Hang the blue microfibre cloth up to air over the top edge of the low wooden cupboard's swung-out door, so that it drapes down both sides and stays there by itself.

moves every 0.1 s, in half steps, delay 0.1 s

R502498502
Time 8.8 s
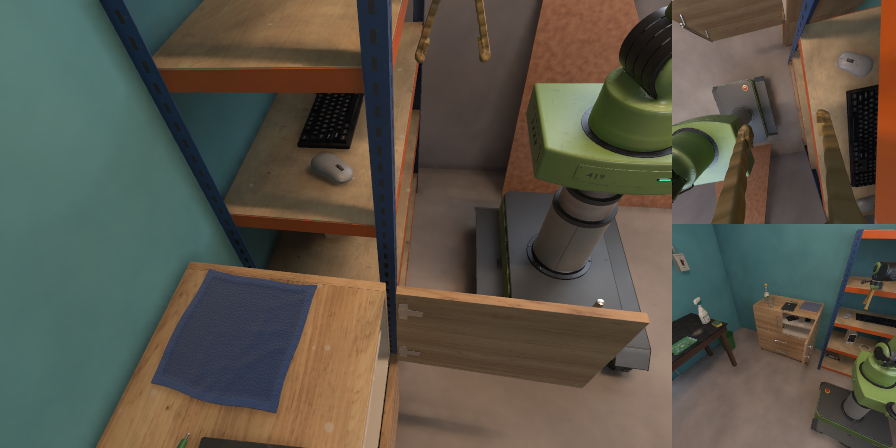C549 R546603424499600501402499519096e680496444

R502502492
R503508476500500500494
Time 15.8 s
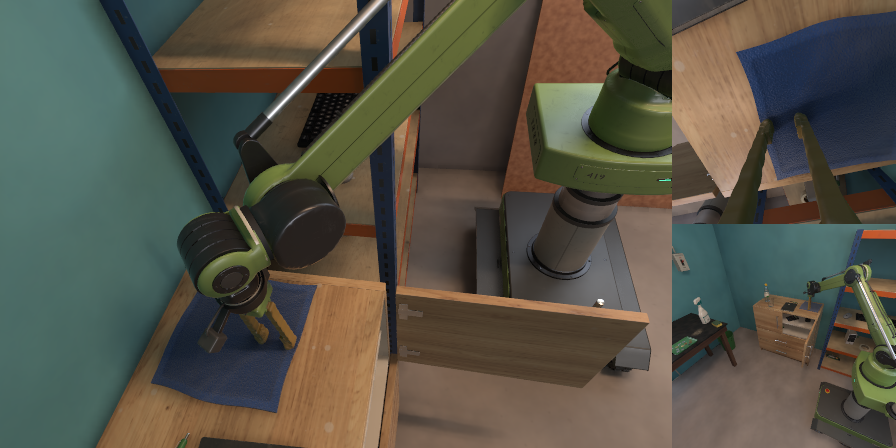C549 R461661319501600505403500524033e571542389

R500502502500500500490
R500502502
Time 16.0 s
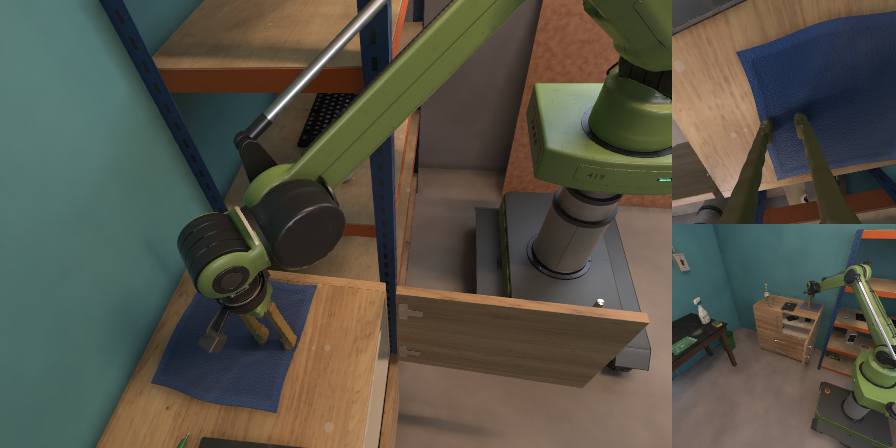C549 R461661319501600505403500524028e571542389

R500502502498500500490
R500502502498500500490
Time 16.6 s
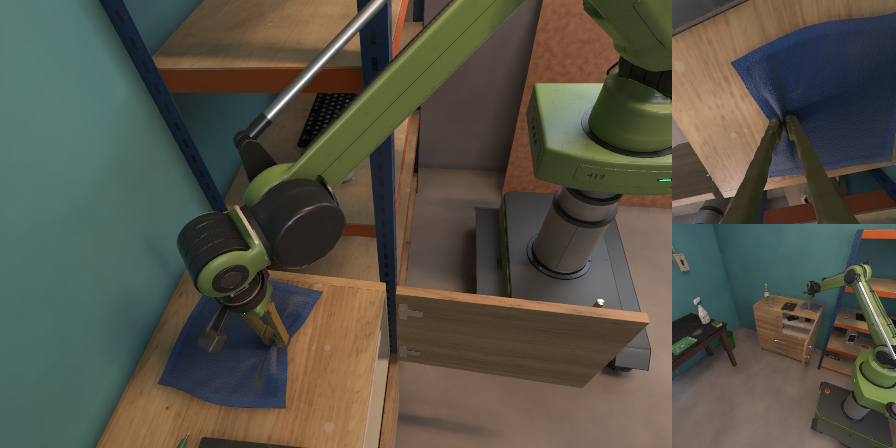C549 R461661319501600504403500524004e570542389

hold
hold
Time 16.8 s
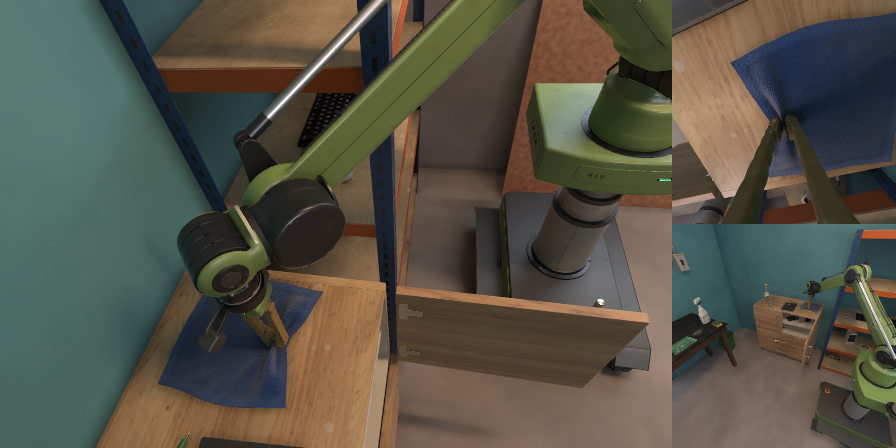C549 R461661319501600505403500524004e570542389

R502484502500500500490
R504464501
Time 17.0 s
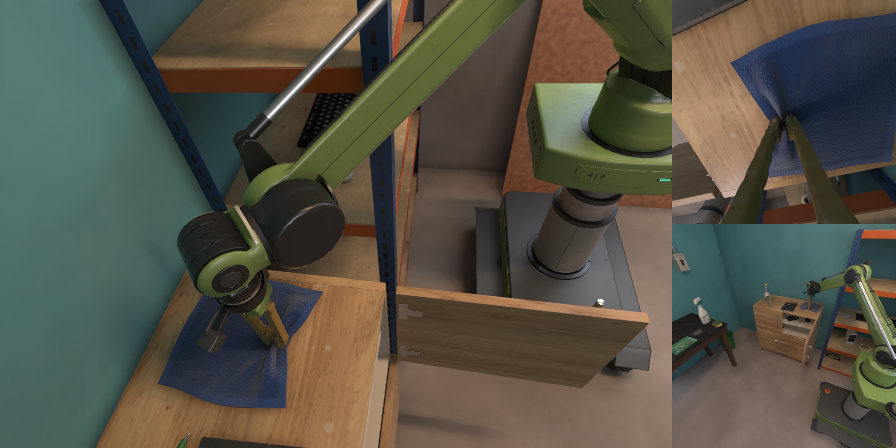C549 R461660319501600505403500524004e571542389

R515436499
R523414497
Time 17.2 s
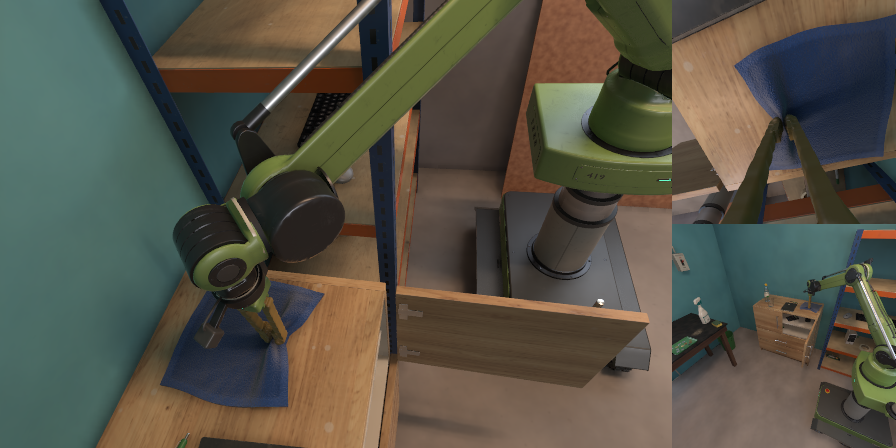C549 R462654319501600505403500524004e573539390

R528400494
R530396494
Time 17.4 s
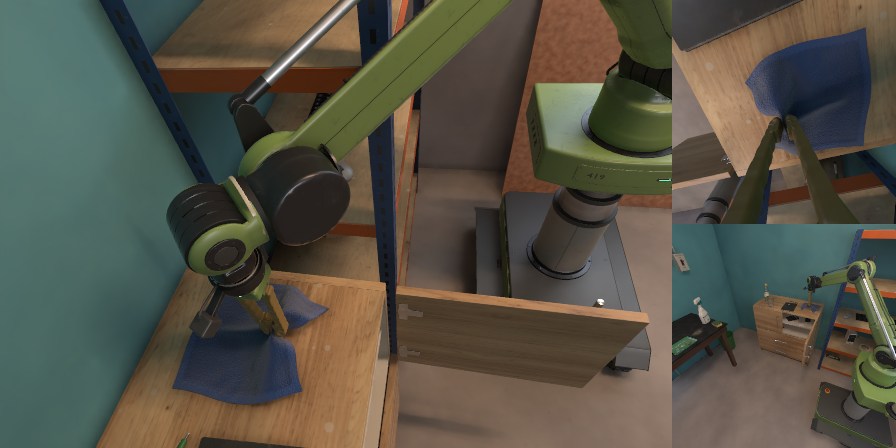C549 R464646318501600505403500524004e575536391

R530394494
R531392497
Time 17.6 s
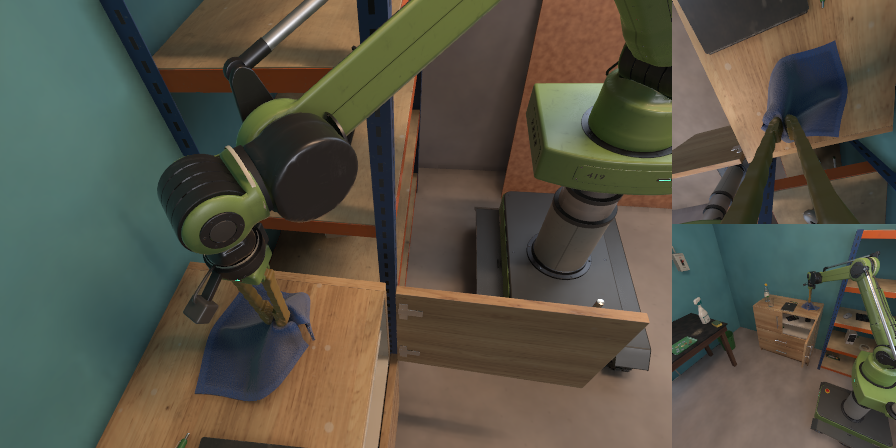C549 R468632317501600505403500524003e582529393

R532404495500492500500
R534418493498482500500
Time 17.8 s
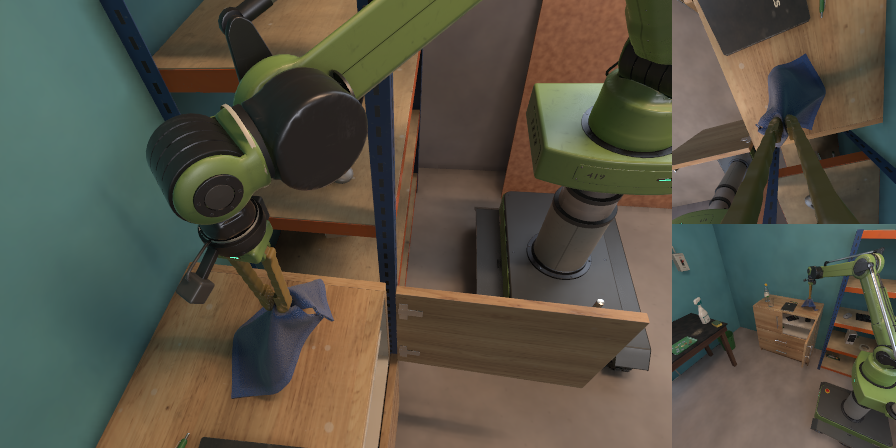C549 R471621317501600505402500522003e586525395

R536438494498474500500
R540458496498468498500
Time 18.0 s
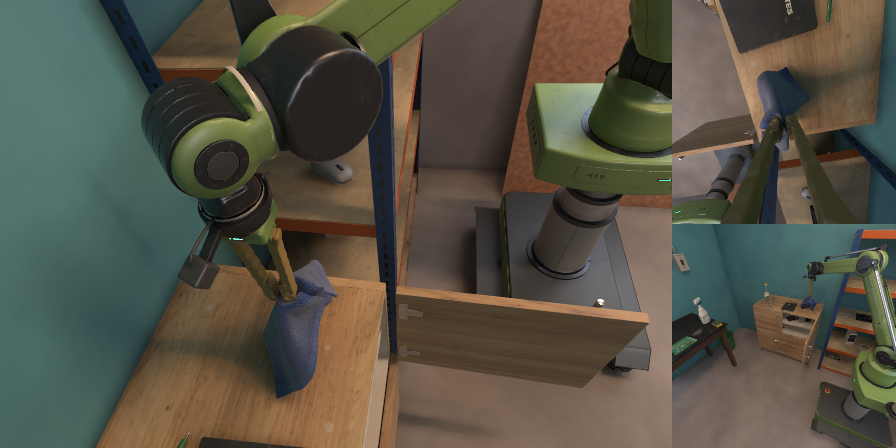C549 R474616316501600504401500516003e588523395

R554480496498464498500
R569496495498464500500
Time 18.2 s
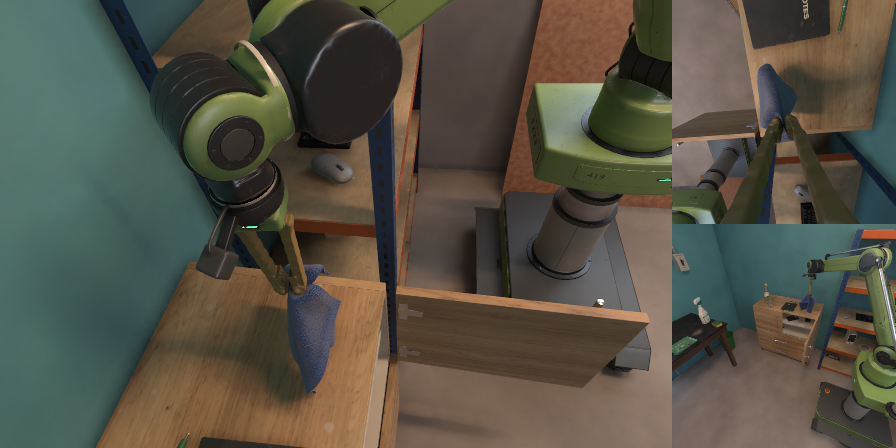C549 R481612315501600504400501500003e594519398

R581508493498464500500
R585520494498464498500
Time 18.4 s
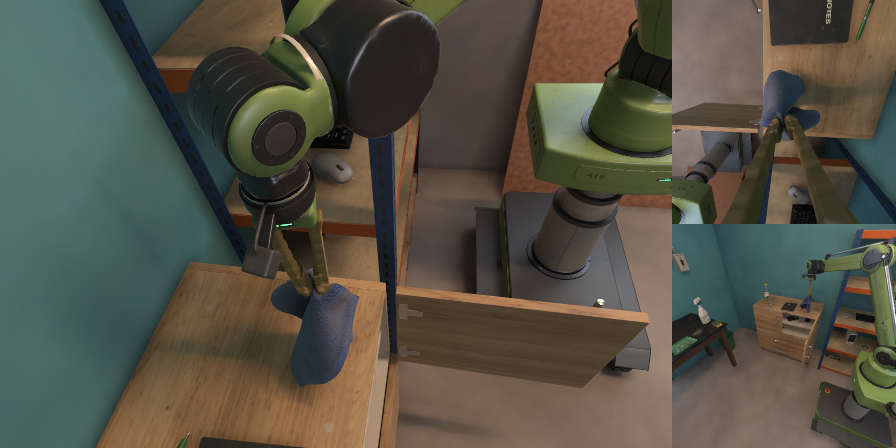C549 R487612314500600503401500490003e597516398

R585524496498464498500
R582524498498464498500
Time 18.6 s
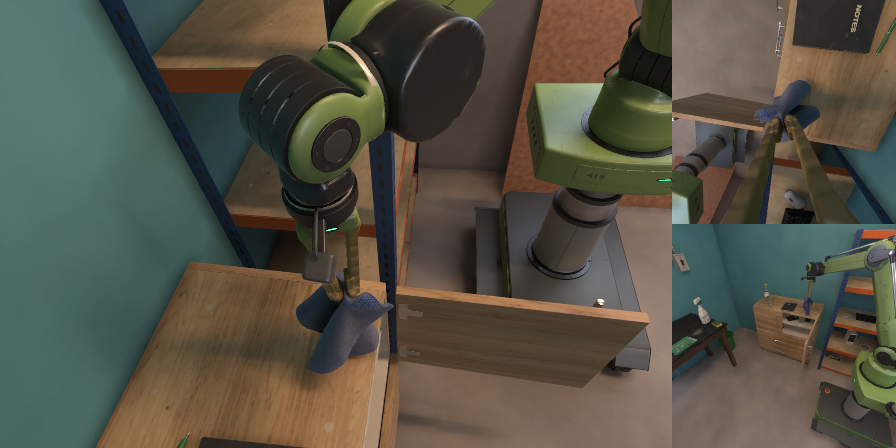C549 R499616314500600503404500473003e605511401

R582524498498464498500
R583526496500462498500
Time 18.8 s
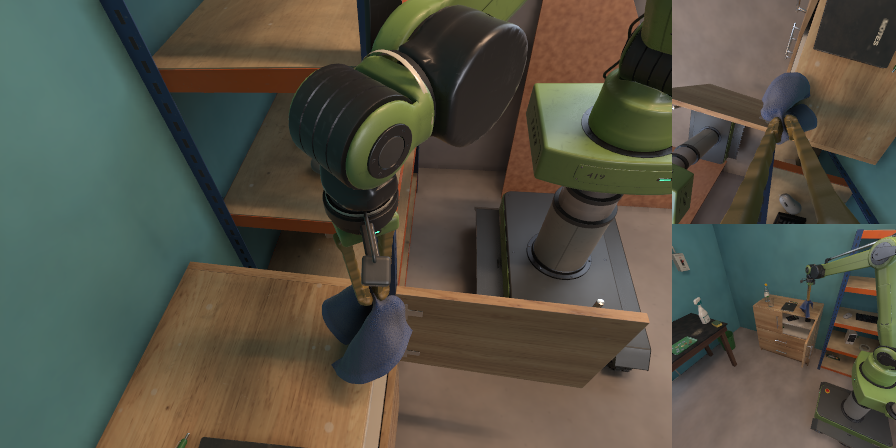C549 R508619313500600502408501461003e610508403

R583524496498462498500
R583524496498462498500
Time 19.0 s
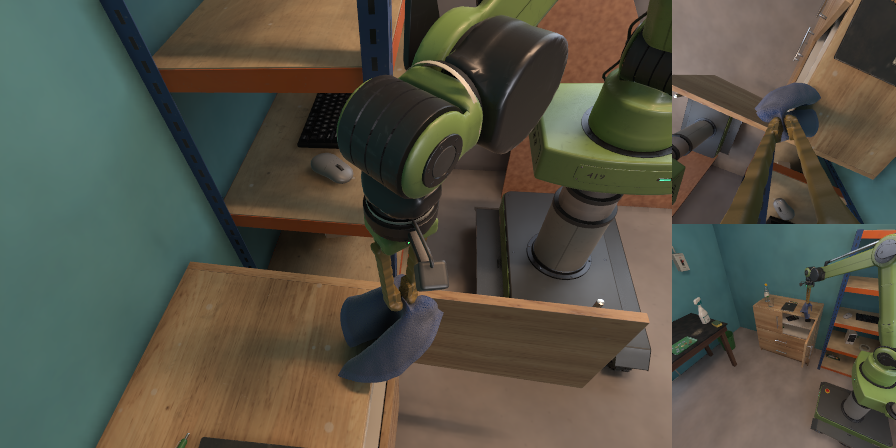C549 R517622312499600502415501448003e614506404

R583524496498464498500
R583524496498464498500
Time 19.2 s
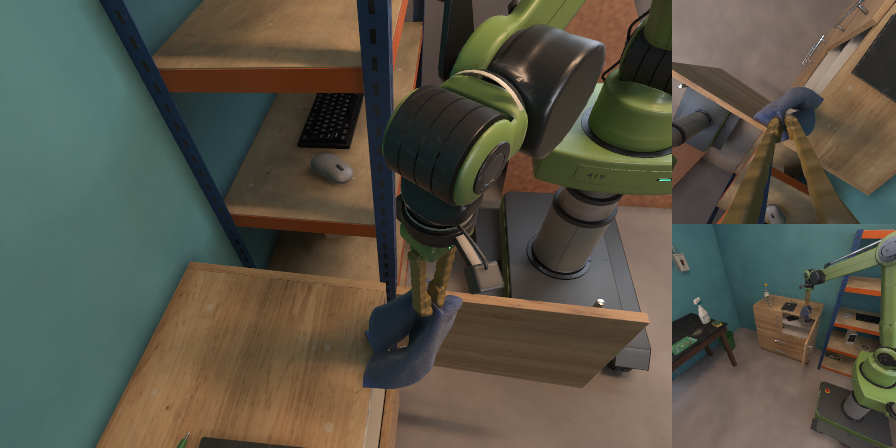C549 R526625312499600502423501437003e619504406

R581524495498462498500
R582524498498462500500
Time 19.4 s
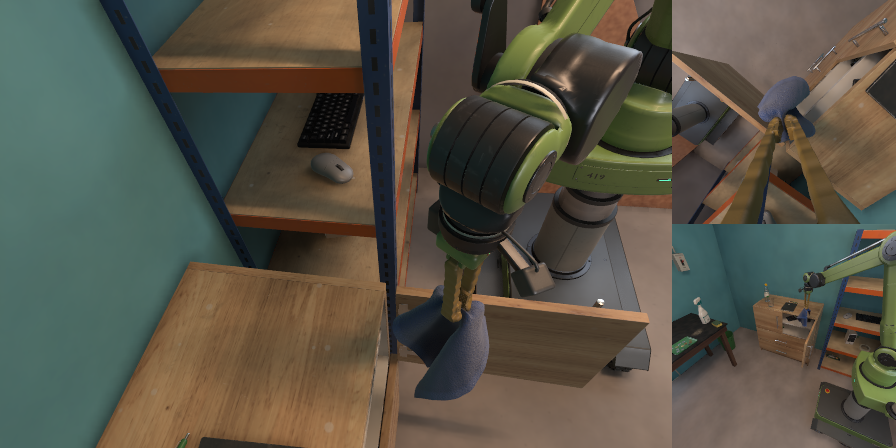C549 R534628311500600501432501427003e622503407

R581524495498464500500
R577522496498466498500
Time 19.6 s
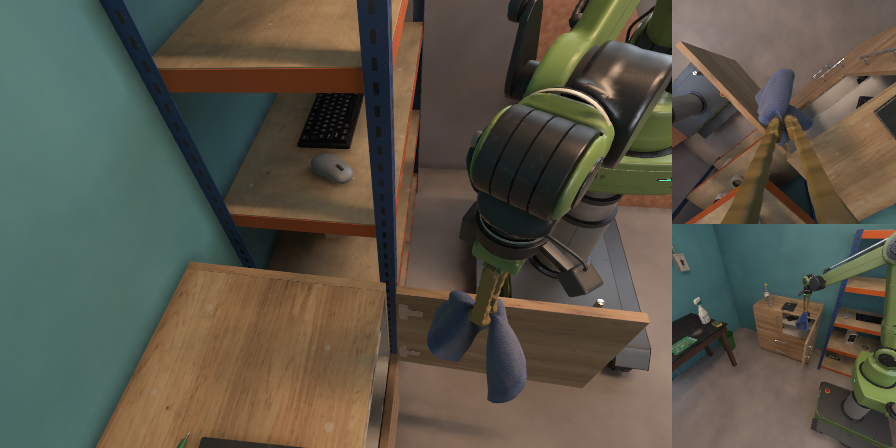C549 R543631311499600501443500418003e626501408

R558516498498474498500
R541510499498482498500
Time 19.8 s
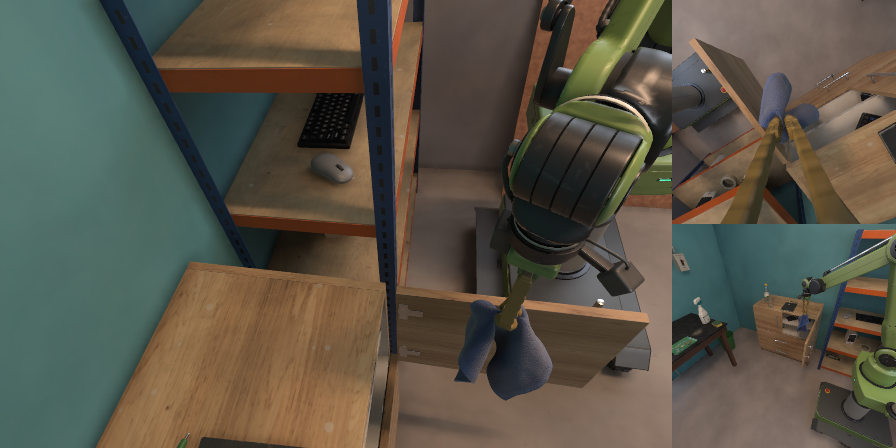C549 R550633310499600500452500412003e629501409

R520504500498490498500
R506500501
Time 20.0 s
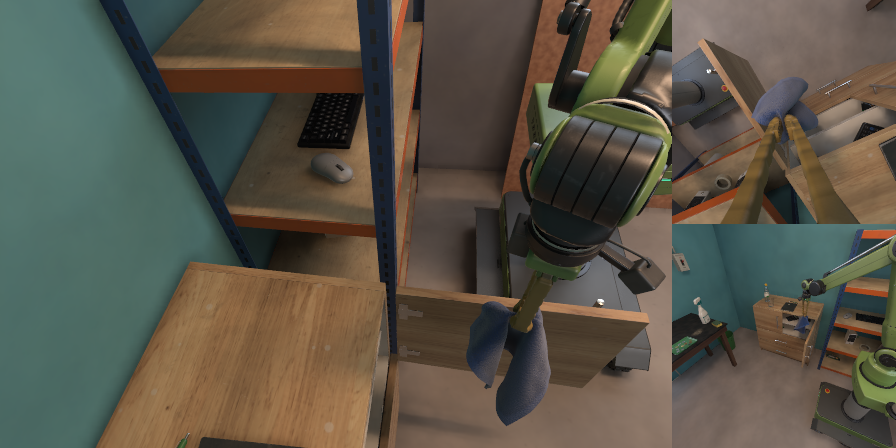C549 R553634310500600500455500411003e629501409

hold
hold
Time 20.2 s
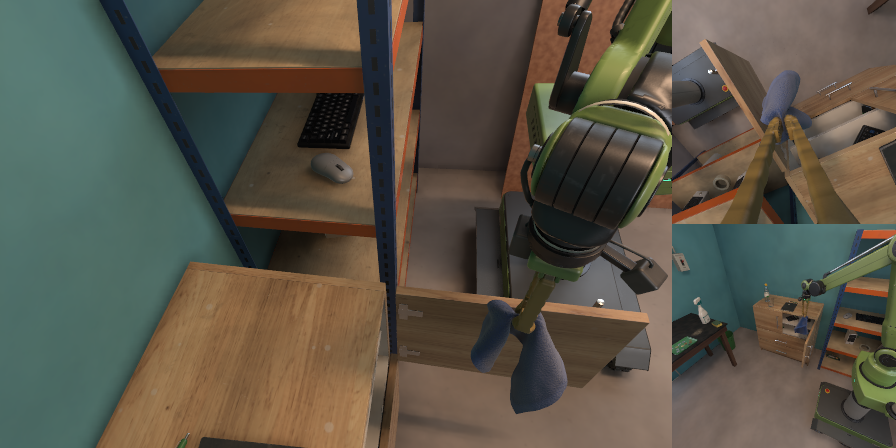C549 R553634310500600500455500411003e629500409

hold
hold
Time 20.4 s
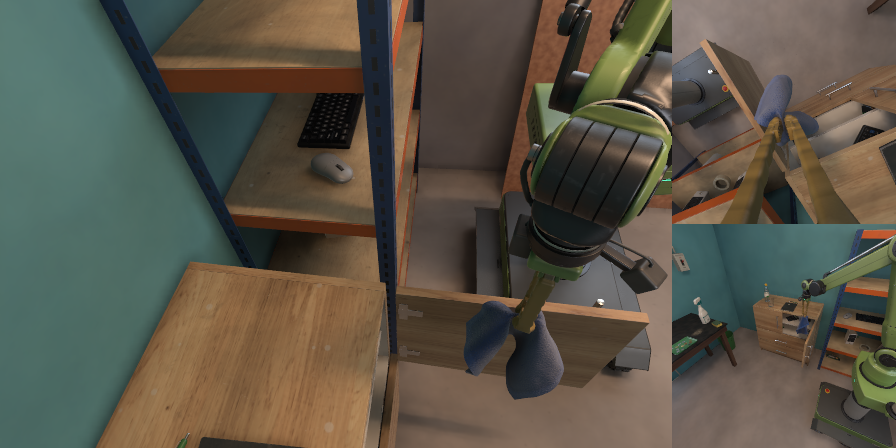C549 R553634310500600500455500411003e629500409

hold
hold
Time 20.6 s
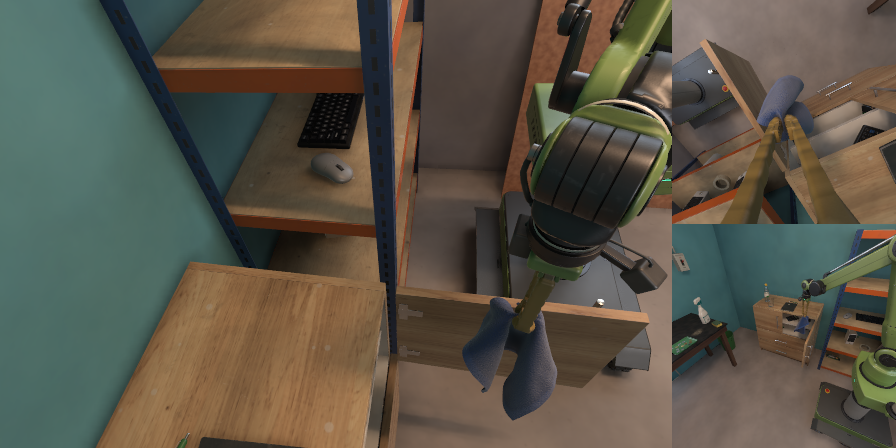C549 R553634310500600500455500411003e629500409

hold
hold
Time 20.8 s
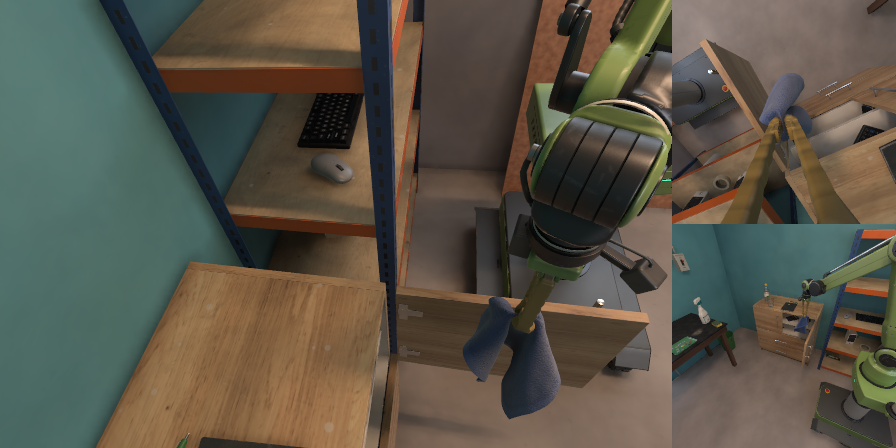C549 R553634310500600500455500411003e629500409

hold
hold
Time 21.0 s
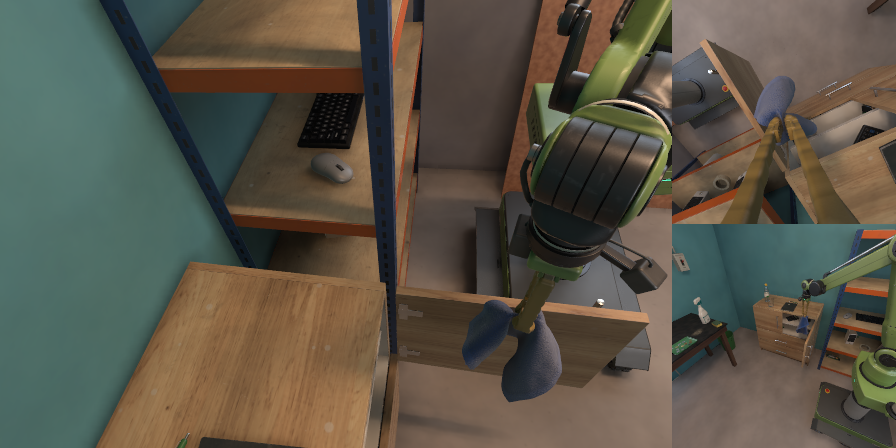C549 R553634310500600500455500411003e629500409

hold
hold
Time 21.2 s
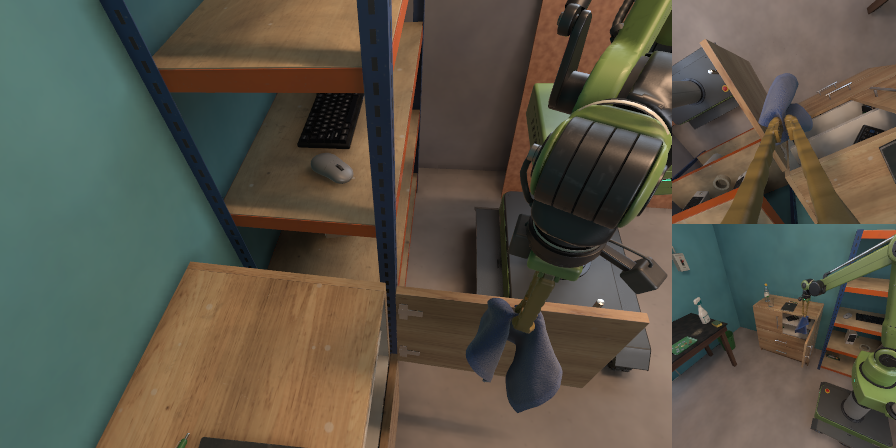C549 R553634310500600500455500411003e629500409

hold
hold
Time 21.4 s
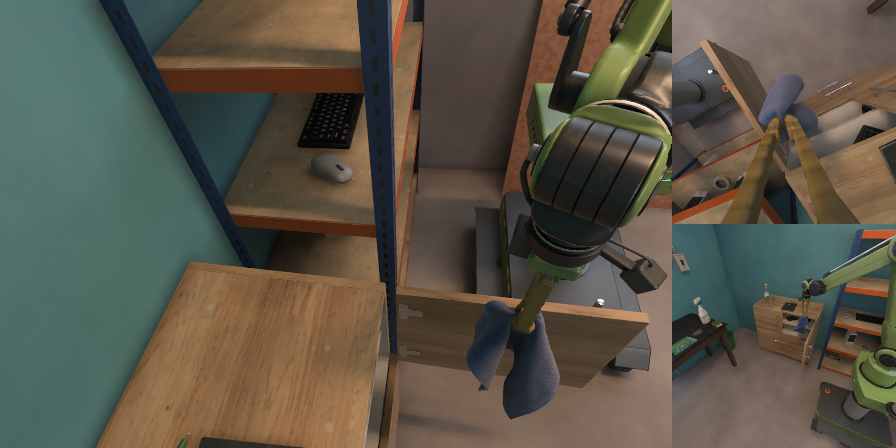C549 R553634310500600500455500411003e629500409

hold
hold
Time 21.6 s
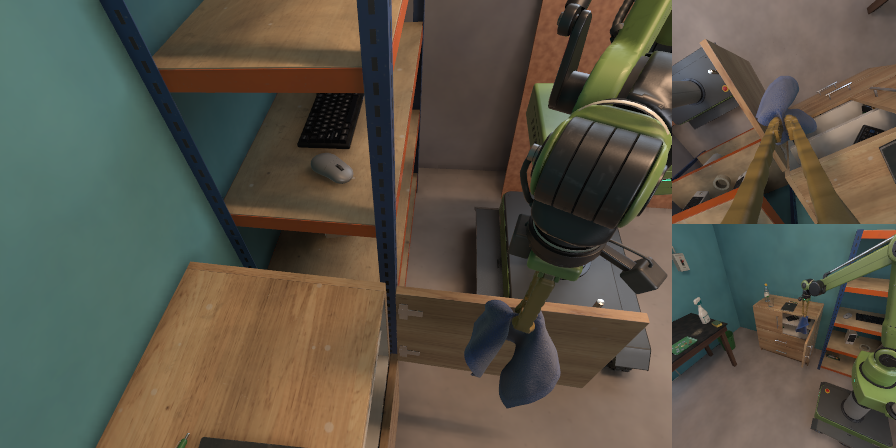C549 R553634310500600500455500411003e629500409

R502502517500504500500
R507506534500510500500
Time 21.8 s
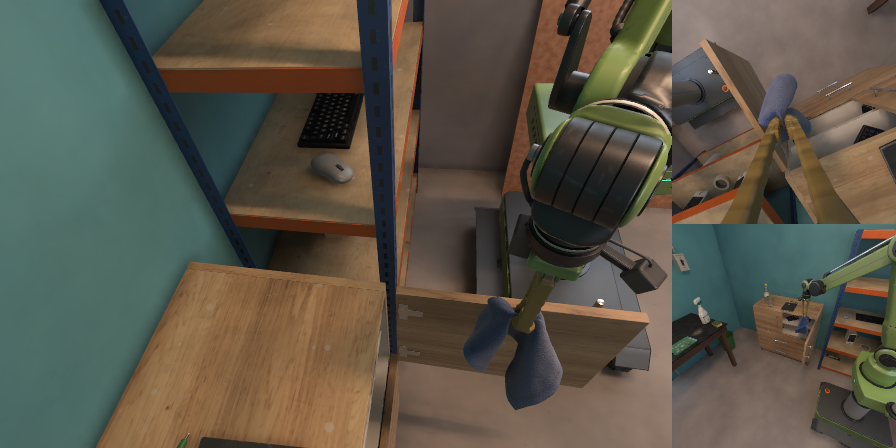C549 R553634311500600500454500411003e630500410

R510508556500516502500
R513510570502520502500
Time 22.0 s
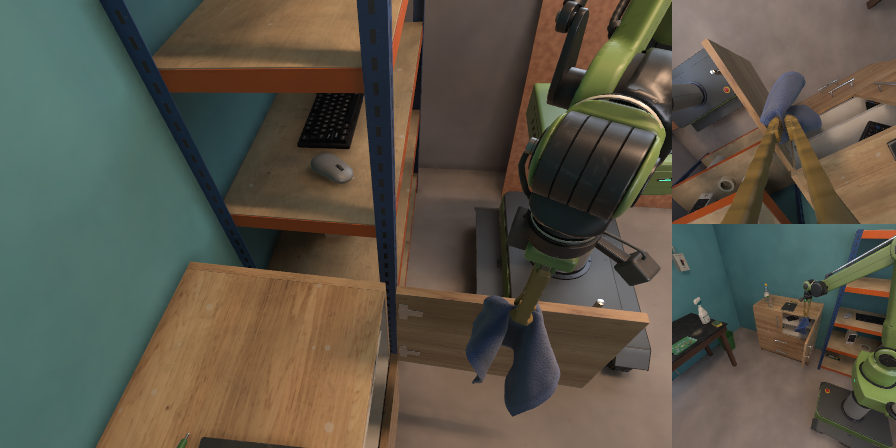C549 R554635316500600500449500414003e631499413

R514512577502514500500
R514516575
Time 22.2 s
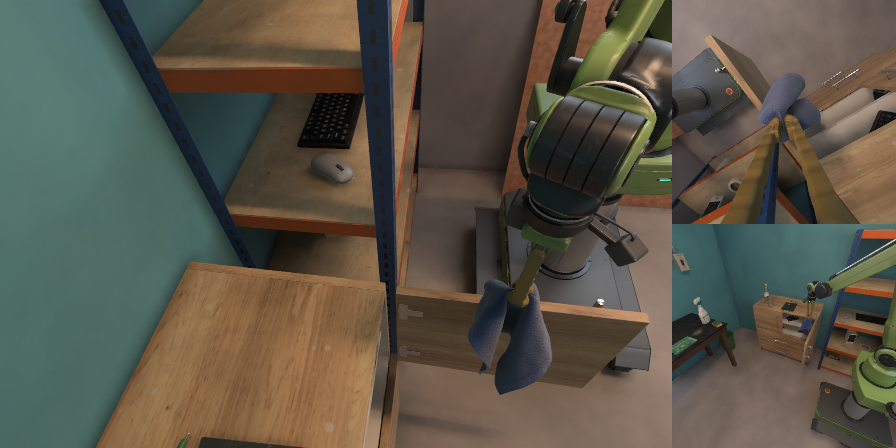C549 R555636323499600500444499417003e633498415

R515520573
R513526570
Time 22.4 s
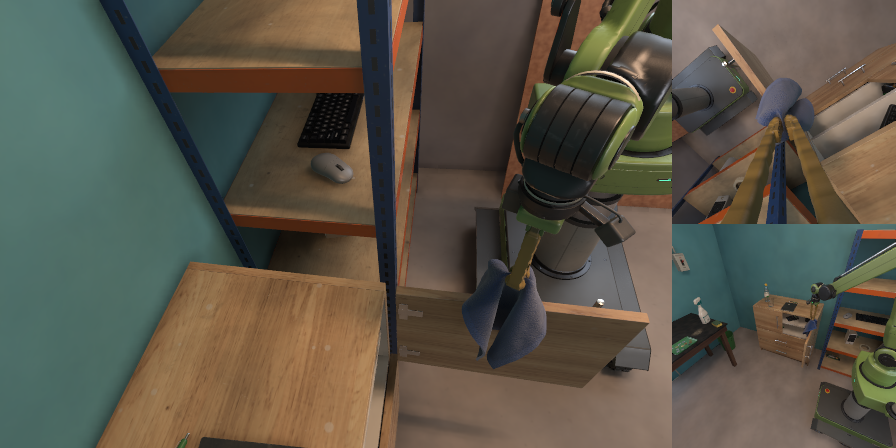C549 R557639332500600500444500417003e636497421

R511532560
R509536551
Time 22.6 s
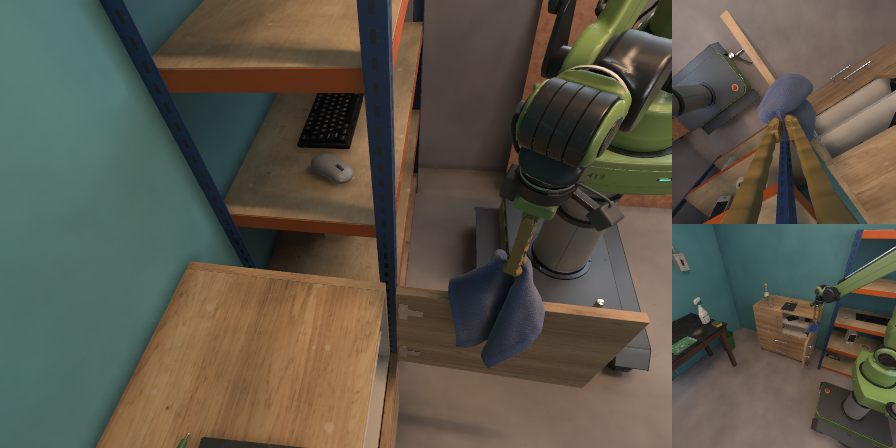C549 R558642338500600500444500417003e636497422

R508540545
R507544541
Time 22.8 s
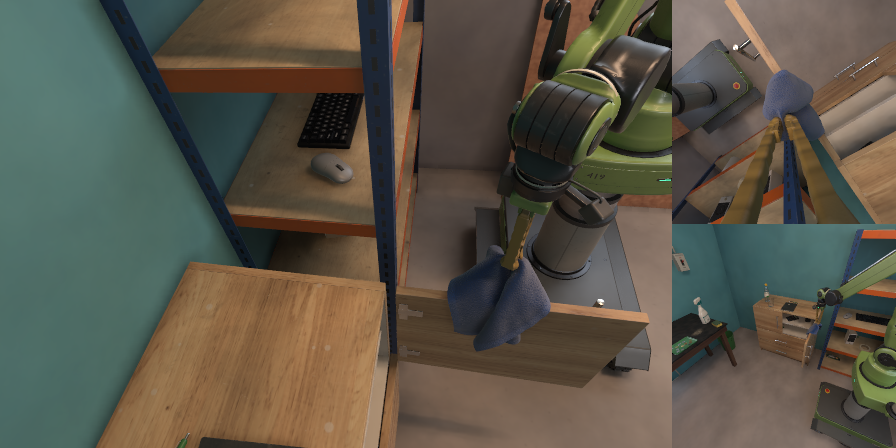C549 R559647344500600500444500417003e636497423

R507548534
R504552529
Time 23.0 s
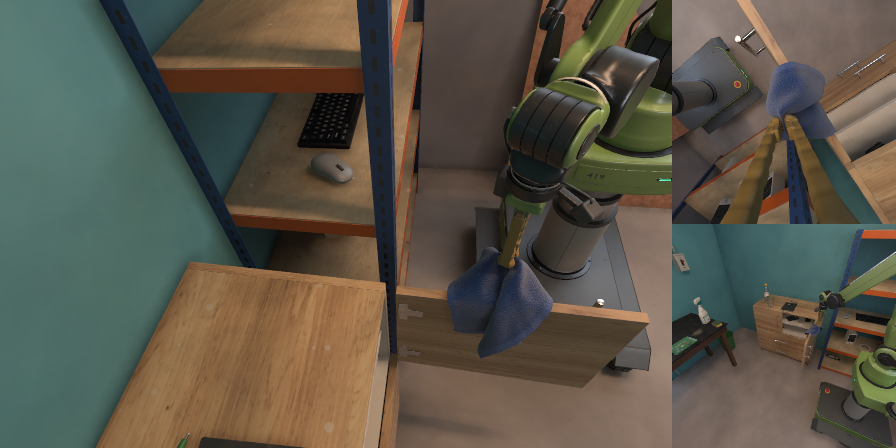C549 R560653347500600500444500417003e634497421

R502550521
R501546513
